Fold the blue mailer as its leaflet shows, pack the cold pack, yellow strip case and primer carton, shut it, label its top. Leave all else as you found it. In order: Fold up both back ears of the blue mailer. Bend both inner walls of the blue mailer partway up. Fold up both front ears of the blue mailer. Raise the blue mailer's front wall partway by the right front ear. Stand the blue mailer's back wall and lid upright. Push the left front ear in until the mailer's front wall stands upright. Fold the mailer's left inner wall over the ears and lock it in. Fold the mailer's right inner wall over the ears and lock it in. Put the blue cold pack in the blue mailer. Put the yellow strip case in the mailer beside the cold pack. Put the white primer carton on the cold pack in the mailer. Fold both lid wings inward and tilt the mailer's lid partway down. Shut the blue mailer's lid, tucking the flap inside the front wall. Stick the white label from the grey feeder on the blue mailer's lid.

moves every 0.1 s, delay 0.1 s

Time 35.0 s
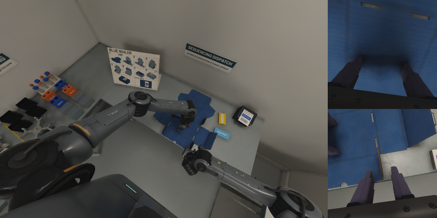C568 R546706257525588540585500448036e600613209 L535718300500600500552500585080e470614299

R500506500 L498512498
hold
hold
R500500498500500500500
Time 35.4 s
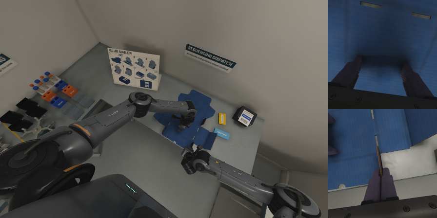C568 R545708258524588540585500448002e600613210 L535719300500600500552500585080e470614299

hold
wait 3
R500500496
hold
hold
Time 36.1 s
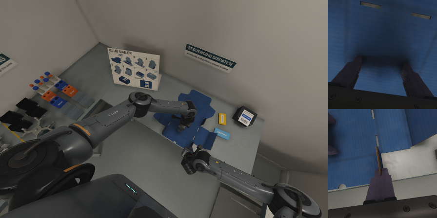C568 R545708257524588541585501448002e600612210 L535718300500600500552500585080e470614299

R500497498494500503506
R501494501489500507500
R502493503486500509500
R503493503485500509500
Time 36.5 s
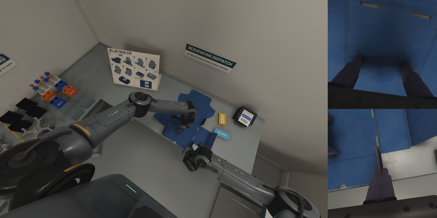C568 R546706259516595528585500448002e600614208 L535718300500600500553500585080e470614299

R504493504487500508506
R504494503490500506500
R503495503492500505500
R504494505492500505500
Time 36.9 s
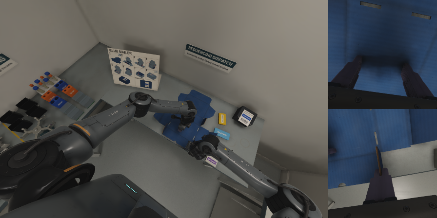C568 R547704261507599512585500448002e600612211 L535718300500600500552500585080e470614299

R508494512492500505500
R513494519493500504500e499483519
R517496526494500504500e497480524
R520501531494501504506e492487523
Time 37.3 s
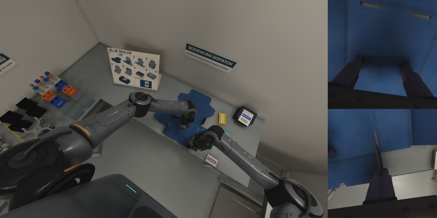C568 R550702266498600498586500449003e598606219 L535718301500600500552500586079e470614299

R518509529493501504500
R516515526494501504500
R513518520495501503500
R509518514497500502500
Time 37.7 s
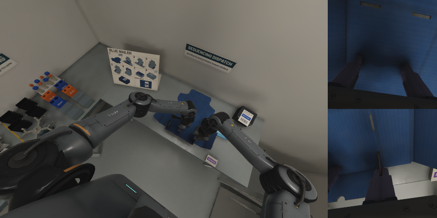C568 R558705278490598483585500448003e590605229 L535718300500600500552500586079e470614299

R504513507499500501500
R501508501
hold
hold
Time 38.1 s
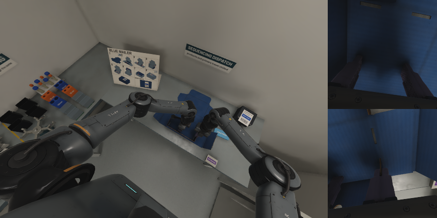C568 R559707280488598482585501448002e587606232 L535718301500600500552500586079e470614299

R499500498500500500500
hold
hold
hold
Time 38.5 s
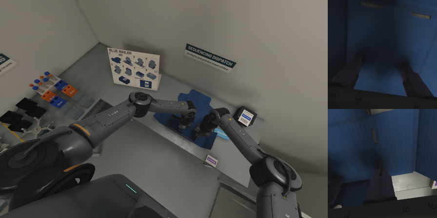C568 R559707280489598482586500448002e588606232 L535718301500600500552500586079e470614299

R500501499499500501532
hold
hold
hold
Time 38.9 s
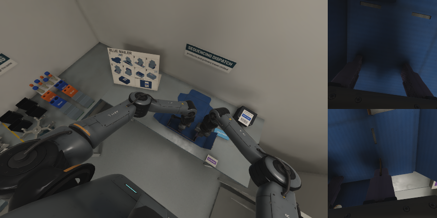C568 R559707280488598481586501448002e587606232 L535718301500600500552500586079e470614299

hold
hold
hold
hold
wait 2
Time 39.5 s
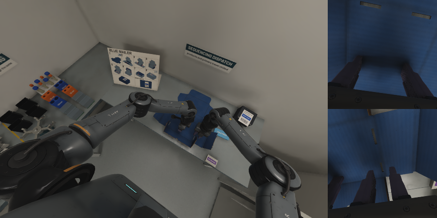C568 R559707280488598481586501448034e587606232 L535718301500600500552500586079e470614299

hold
R506502508505500496500
R515503522511500492500
R524501535516500490500
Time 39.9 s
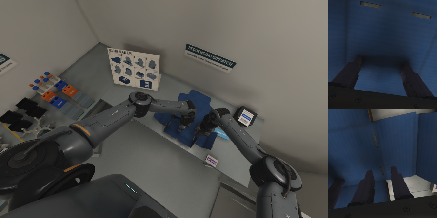C568 R562708285494599489586500448034e588605232 L535718301500600500552500586079e470614299

R529498543519500489500
R530496546520500488500
R528497546519500488500
R524498540517499490500
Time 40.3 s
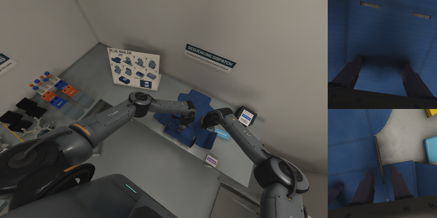C568 R575707305511598518586500448034e589603231 L535718301500600500552500586079e470614299

R518498532514499492466
R512499520509500495500
R505501510
R502501503
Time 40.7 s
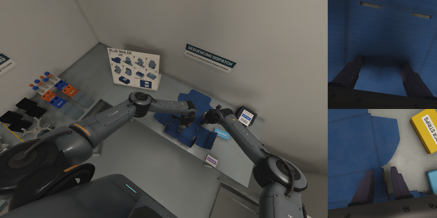C568 R580706316518593531586501449026e588604232 L535718301500600500552500586079e470614299

hold
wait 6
R500502498
hold
hold
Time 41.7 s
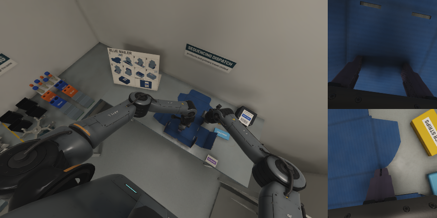C568 R581706316518593531586501449002e588604232 L535718301500600500552500586079e470614299

R498499496505500496506
R496495494510500493500
R494494491511500494500
R493494489508500496500
